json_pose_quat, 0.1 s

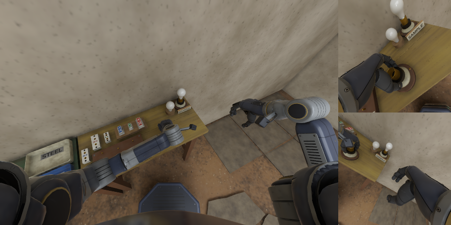R 408 -309 243, 0 0 -100, 91 42 0, 50, tips 15 14 124, 24 79 125, 6 79 126, -10 40 66, -21 39 60. L 436 0 51, -1 0 -100, -96 -28 0, 45, tips 15 -15 124, 24 -76 125, 6 -75 125, -10 -40 63, -21 -39 57. Base. Head 0 55. Camera 104 -2 737, 57 0 -82, 0 -100 0
{"right": {"position": [0.408, -0.309, 0.243], "rotation": [0.001, 0.539, 0.842, 0.001], "gripper": 0.050, "thumb": [0.015, 0.014, 0.124], "index": [0.024, 0.079, 0.125], "middle": [0.006, 0.079, 0.126], "ring": [-0.010, 0.040, 0.066], "little": [-0.021, 0.039, 0.060]}, "left": {"position": [0.436, 0.000, 0.051], "rotation": [0.000, 0.801, -0.598, -0.003], "gripper": 0.045, "thumb": [0.015, -0.015, 0.124], "index": [0.024, -0.076, 0.125], "middle": [0.006, -0.075, 0.125], "ring": [-0.010, -0.040, 0.063], "little": [-0.021, -0.039, 0.057]}, "base": [0.000, 0.000, 0.000], "head": [0.000, 0.969]}

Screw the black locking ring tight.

{"right": {"index": [0.024, 0.078, 0.125], "middle": [0.006, 0.079, 0.125], "ring": [-0.010, 0.041, 0.065], "little": [-0.021, 0.040, 0.059]}, "left": {"position": [0.436, -0.002, 0.051], "rotation": [0.000, 0.649, -0.760, -0.004], "gripper": 0.030, "thumb": [0.015, -0.033, 0.121], "index": [0.023, -0.066, 0.123], "middle": [0.006, -0.066, 0.123], "ring": [-0.010, -0.040, 0.060], "little": [-0.020, -0.040, 0.056]}, "head": [0.002, 0.967]}
